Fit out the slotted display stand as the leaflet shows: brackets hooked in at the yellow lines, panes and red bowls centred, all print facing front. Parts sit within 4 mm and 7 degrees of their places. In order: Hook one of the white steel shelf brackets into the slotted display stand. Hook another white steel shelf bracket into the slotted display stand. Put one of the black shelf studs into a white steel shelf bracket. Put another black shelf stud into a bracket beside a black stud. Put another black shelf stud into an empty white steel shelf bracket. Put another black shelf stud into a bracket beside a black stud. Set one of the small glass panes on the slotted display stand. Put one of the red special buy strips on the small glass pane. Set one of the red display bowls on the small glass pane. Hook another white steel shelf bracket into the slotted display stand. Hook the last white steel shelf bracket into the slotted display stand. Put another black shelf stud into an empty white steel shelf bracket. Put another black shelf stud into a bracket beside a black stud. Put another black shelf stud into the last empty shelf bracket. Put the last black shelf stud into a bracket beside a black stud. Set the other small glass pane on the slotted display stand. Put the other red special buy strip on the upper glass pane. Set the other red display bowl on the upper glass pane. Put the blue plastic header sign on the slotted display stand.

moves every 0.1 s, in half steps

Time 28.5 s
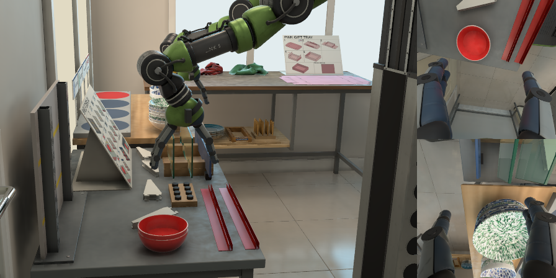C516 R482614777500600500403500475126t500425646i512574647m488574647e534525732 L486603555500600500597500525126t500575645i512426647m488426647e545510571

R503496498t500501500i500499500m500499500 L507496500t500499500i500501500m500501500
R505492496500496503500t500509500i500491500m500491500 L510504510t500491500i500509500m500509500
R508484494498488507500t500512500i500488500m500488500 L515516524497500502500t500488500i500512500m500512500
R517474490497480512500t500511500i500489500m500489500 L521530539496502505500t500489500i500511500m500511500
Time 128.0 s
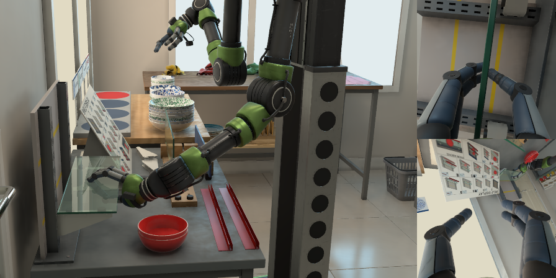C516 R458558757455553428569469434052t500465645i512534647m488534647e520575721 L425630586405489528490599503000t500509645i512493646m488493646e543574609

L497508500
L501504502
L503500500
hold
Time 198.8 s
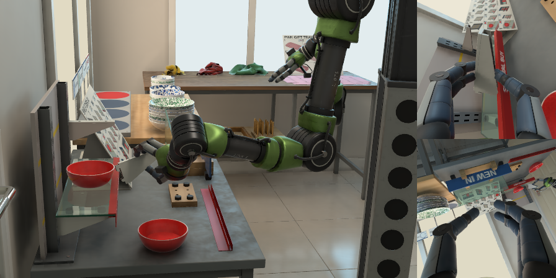C516 R563584746426554459528470409025t500478645i512521646m488520646e600600685 L459610572439521576534594502026t500519644i512477646m488474645e564599570

L428468409514526532500
L428468409515526531500
L426466410515526531500
L425466411513524531500
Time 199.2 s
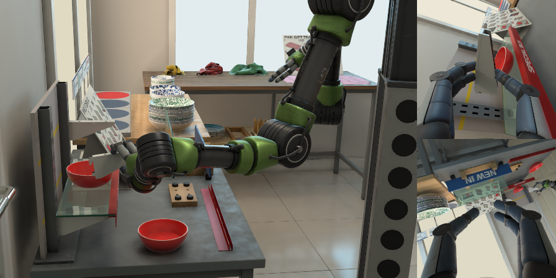C516 R563584746426554459528470409025t500478645i512521646m488520646e600600685 L446604556450502587516598507026t500519644i512477646m488475645e545592556

L427468425509520526500
L436474443507514520500
L448482466
L460490482502502506500
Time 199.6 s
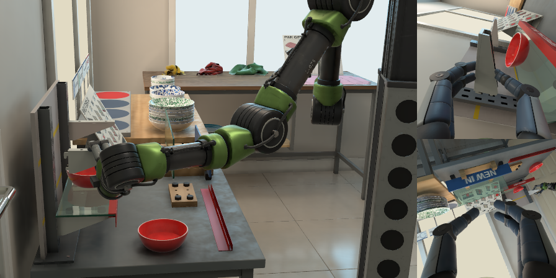C516 R563584746426554459528470409025t500478645i512521646m488520646e600600685 L435600546458493590506599511026t500519644i512477646m488475645e529579543

L476494495
hold
L498498501
hold
hold
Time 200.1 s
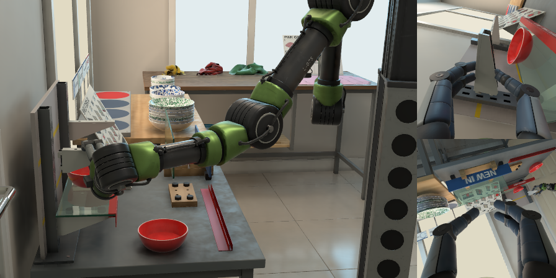C516 R563584746426554459528470409025t500478645i512521646m488520646e600600685 L432600545458492590505599511026t500519644i512477646m488475645e526576542

L498498501501496494500
L494500499500494490500
L487500499500494490500
L484498499501496494500
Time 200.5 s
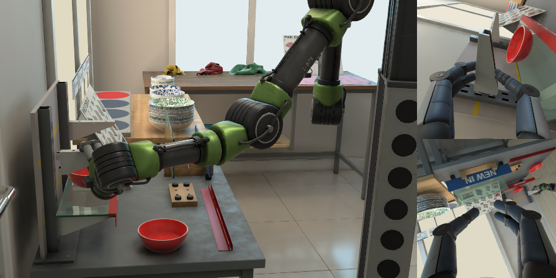C516 R563584746426554459528470409025t500478645i512521646m488520646e600600685 L431600545455494589509599511026t500519644i512477646m488475645e525576542

L480498500
L482498499
L487502499
L496510501
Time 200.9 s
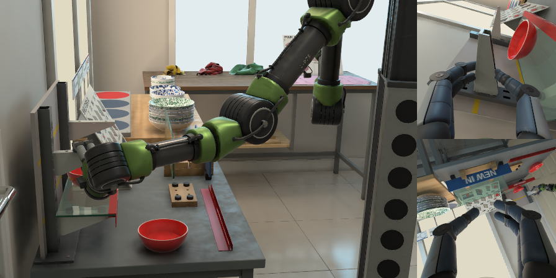C516 R563584746426554459528470409025t500478645i512521646m488520646e600600685 L428601545455494589510599512026t500519644i512477646m488475645e522573540

L500514500
L503514500500500503500
hold
hold
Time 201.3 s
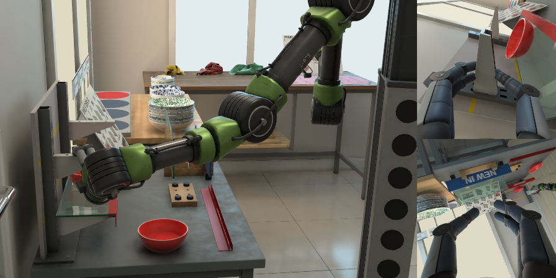C516 R563584746426554459528470409025t500478645i512521646m488520646e600600685 L427603545455493589509599512026t500519644i512477646m488474645e522572540

hold
Lt500484494i500513496m500517494
L501500502t500495498i500505499m500506498
Lt500501500i500499500m500499500
Lt500502500i500498500m500498500
Lt500503500i500497500m500497500
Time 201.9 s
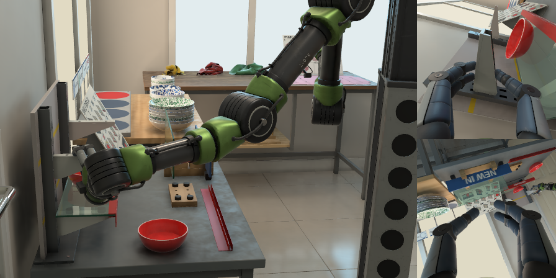C516 R563584746426554459528470409025t500478645i512521646m488520646e600600685 L428603545455493589508599512030t500521644i512475646m488472646e522572540

Lt500504500i500497500m500497500
Lt500511501i500493501m500493501
L503498500i500495501
Lm500498501
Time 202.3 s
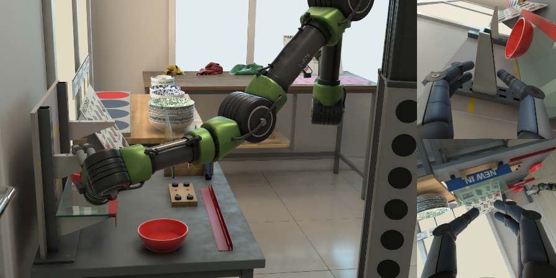C516 R563584746426554459528470409025t500478645i512521646m488520646e600600685 L427603545455493589509599512045t500530645i512469647m488466646e522572540

Li500499500m500503500
L504498499t500496500i500505500m500504500
L513500483t500489500i500512500m500511500
L524502465t500488500i500512500m500512500
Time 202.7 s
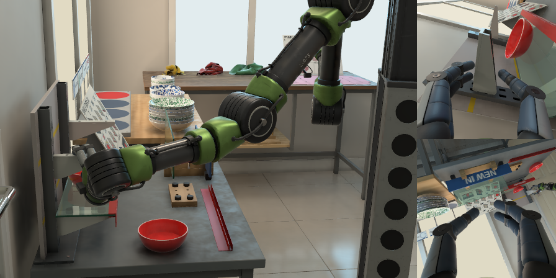C516 R563584746426554459528470409025t500478645i512521646m488520646e600600685 L428603545455493589509599512043t500530645i512471647m488469646e522572540

L542510452493504500500t500490500i500506500m500508500
L558520454484508502500t500497499i500505498m500502499
L572530469475512503500t500490496i500512496m500508497
L580536488468516504500t500490496i500512497m500509498
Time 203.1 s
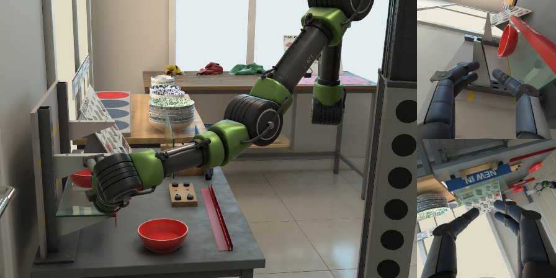C516 R563584746426554459528470409025t500478645i512521646m488520646e600600685 L437607536458500591508600504021t500518644i512481646m488479646e526574537

L579538513464520505500t500501501i500501501m500501501
L572538534461522504500m500498502
L561534552461522504500t500497500i500503500m500503500
L552530564461522504500t500502502i500498501m500501501
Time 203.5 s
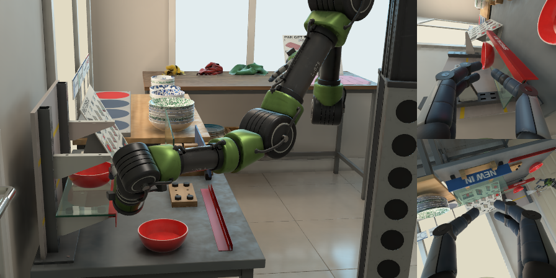C516 R563584746426554459528470409025t500478645i512521646m488520646e600600685 L450614541469521593505598480016t500516644i512485646m488482646e535583545

L543526572461522504500t500497499i500503499m500503499
L540524578461522504500t500504502i500497501m500499501
L535522581461520504500t500503501
L535522584461520504500
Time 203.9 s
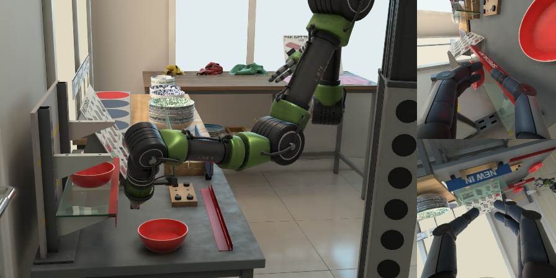C516 R563584746426554459528470409025t500478645i512521646m488520646e600600685 L457620554480543588499590456016t500516645i512485646m488483647e542590556

L535520584462520503500
L535520584462522503500
L535520584462522503500
L535522584461522504500
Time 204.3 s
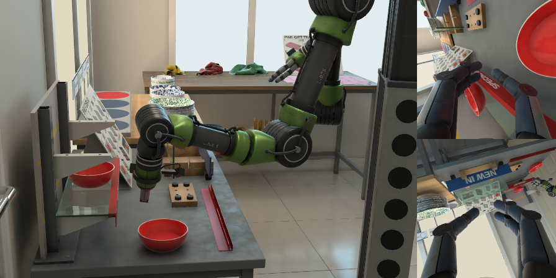C516 R563584746426554459528470409025t500478645i512521646m488520646e600600685 L463624568490562578490577437018t500518646i512484647m488483647e549595566

L535522584461520504500
L536522583461520504500
L537520584461520504500
L539520583461520504500
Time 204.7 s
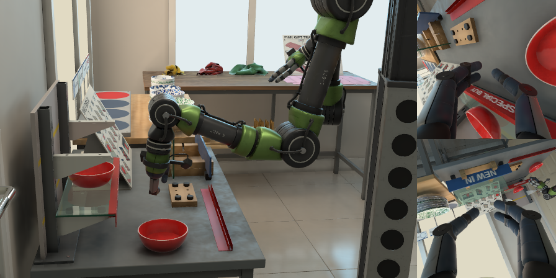C516 R563584746426554459528470409025t500478645i512521646m488520646e600600685 L469629583497579561480559422018t500518646i512484647m488483647e556597574

L539522583461522504500
L539522583461522504500
L539522583464522505500
L541522582464520505500
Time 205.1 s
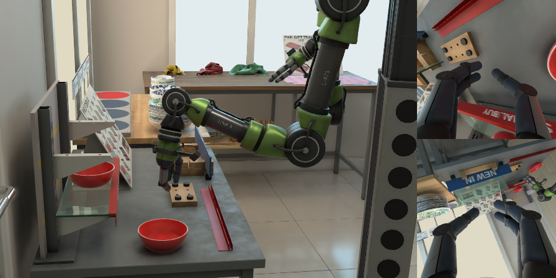C516 R563584746426554459528470409025t500478645i512521646m488520646e600600685 L475633597501592540468538413018t500518646i512484647m488483647e563599579

L542524581462520506500
L542524581462522506500
L542526581463522507500
L543530578465522506500
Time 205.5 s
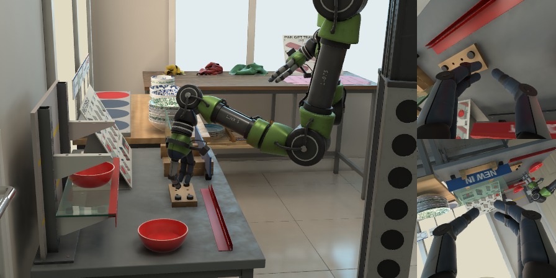C516 R563584747426554459528470409025t500478645i512521646m488520646e600600685 L483637611502599517456516412018t500518646i512484647m488483647e566599582

L539536566469518505500
L531540552475514503500
L520540530487508502500
L511536514
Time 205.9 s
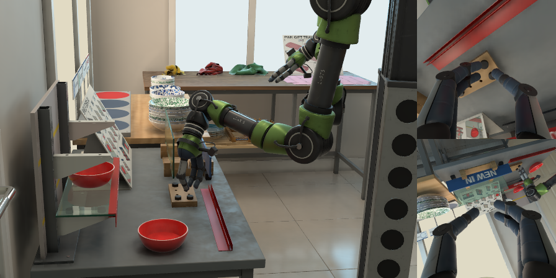C516 R563584747426554459528469409025t500478645i512521646m488520646e600600685 L488644621500600500447500415018t500518646i512484647m488483647e566599585

L504524502500502500500
hold
L502502499500500500500
hold
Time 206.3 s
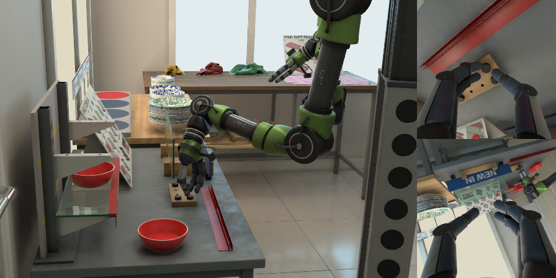C516 R563584747426554459528469409025t500478645i512521646m488520646e600600685 L488648622500600500447500415018t500518646i512484647m488483647e567599585

hold
L499508498
L498518497
L498524497
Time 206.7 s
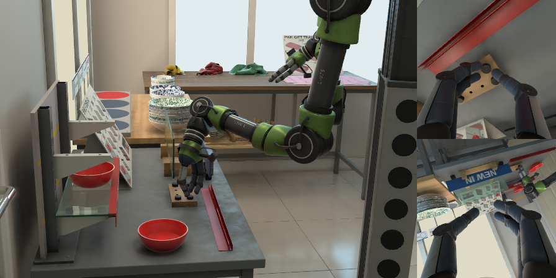C516 R563584747426554459528469409025t500478645i512521646m488520646e600600685 L488649622500600499447500415018t500518646i512484647m488483647e566599585

L499520498
L500512497
hold
Lt500496500i500504500m500505500
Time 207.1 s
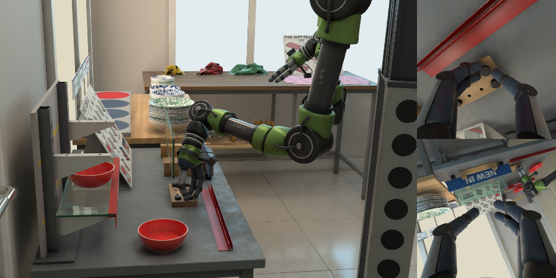C516 R563584747426554459528470409025t500478645i512521646m488520646e600600685 L488651622500600500447500415017t500518646i512484647m488483647e566599585

Lt500495500i500505500
Lt500495500i500505500m500506500
L502504499t500499500i500503500m500506500
Lt500497499i500503499m500503499
L502504499t500493497i500505498m500504498
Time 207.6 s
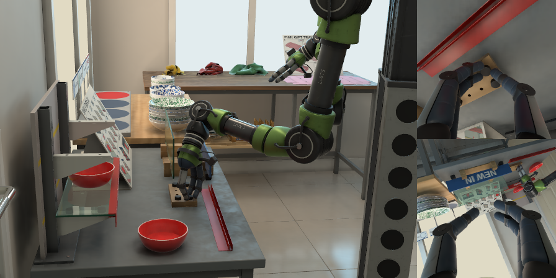C516 R563584747426554459528469409025t500478645i512521646m488520646e600600685 L488651622500600500447499415011t500515646i512487647m488487647e566599585

Lt500493497i500504498
Lt500493497i500505498m500504498
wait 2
L502490499
L500476497
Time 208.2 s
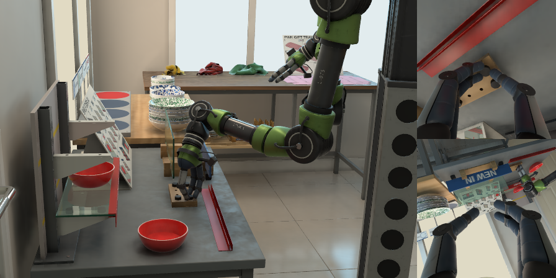C516 R563584747426554459528469409025t500478645i512521646m488520646e600600685 L488651622500600500447500415010t500514645i512487647m488487646e566599585

L498458494
L493446488
L477434472
L458426454
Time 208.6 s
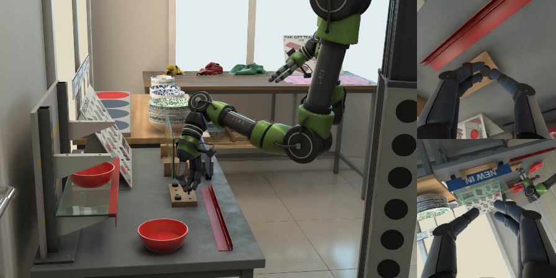C516 R563584747426554459528469409025t500478645i512521646m488520646e600600685 L486643620500600500447500415010t500514645i512487647m488487646e566599585

L441424437501500502500
L431428427
L426432420500498503500
L425432419
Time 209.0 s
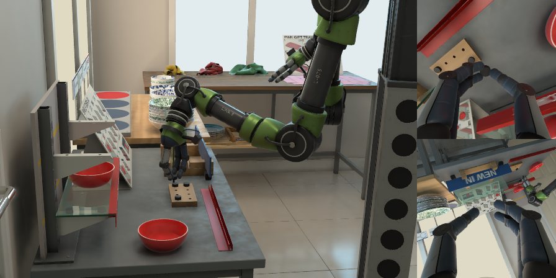C516 R563584747426554459528469409025t500478645i512521646m488520646e600600685 L475630608499600501447500415010t500514645i512487647m488487646e559598586

L425432419
L425434419
L427434417498500504500
L427434417
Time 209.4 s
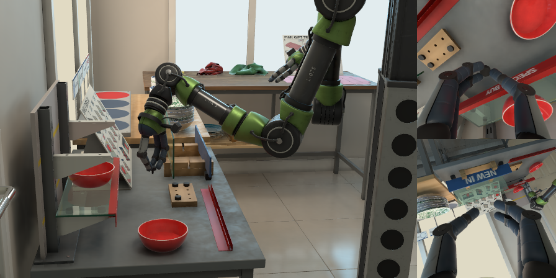C516 R563584747426554459528469409025t500478645i512521646m488520646e600600685 L461618594498600500447499415010t500514645i512487647m488487646e548595586

L429432418
L428432419500500503500
L428432416498500504500
L428432416
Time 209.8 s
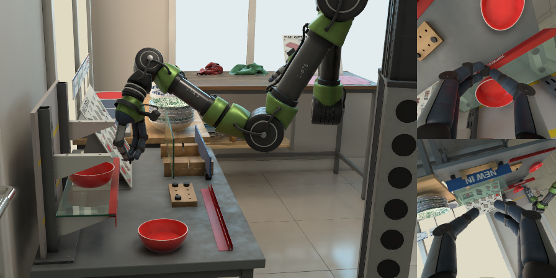C516 R563584747426554459528469409025t500478645i512521646m488520646e600600685 L448607579497600500447498415010t500514645i512487647m488487646e535590583

L428432416500500503500
L429432418501500504500
L431432417
L430434415498500504500
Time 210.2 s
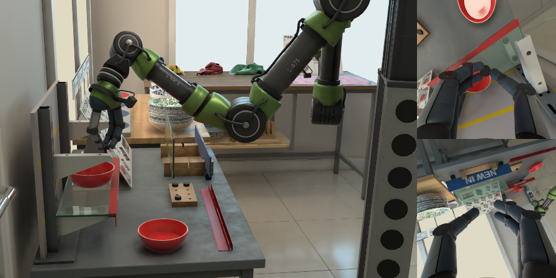C516 R563584746426554459528470409025t500478645i512521646m488520646e600600685 L435595565495600500447498415010t500514645i512487647m488487646e522582578

L430436415498500504500
L430444415
L440462425500502503500
L450484440500502503500
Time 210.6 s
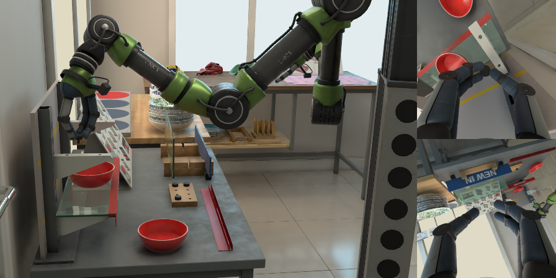C516 R563584746426554459528470409025t500478645i512521646m488520646e600600685 L423585550494600499447497415010t500514645i512487647m488487646e511572571

L469506461
L484520482
L496518495
L502510499
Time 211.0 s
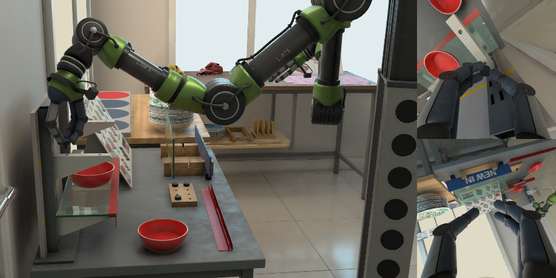C516 R563584746426554459528470409025t500478645i512521646m488520646e600600685 L418587545494600499447496416010t500514645i512487647m488487646e509570569

hold
hold
hold
L503508500
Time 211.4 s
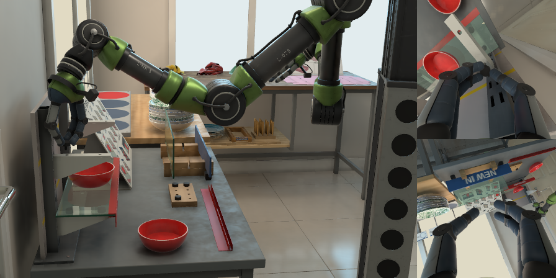C516 R563584746426554459528470409025t500478645i512521646m488520646e600600685 L418588545493600499447496415010t500514645i512487647m488487646e509570569

L504516502
L504520502
L503518500
L503516500
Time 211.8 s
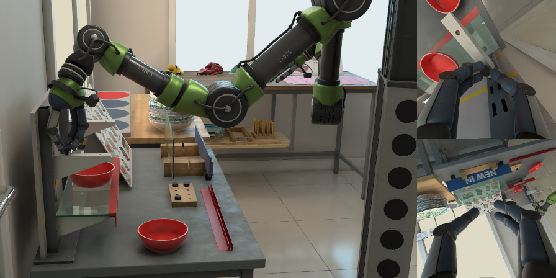C516 R563584746426554459528470409025t500478645i512521646m488520646e600600685 L418592545493600499447496416010t500514645i512487647m488487646e510571569

L503516500
hold
L502504499
L502500499
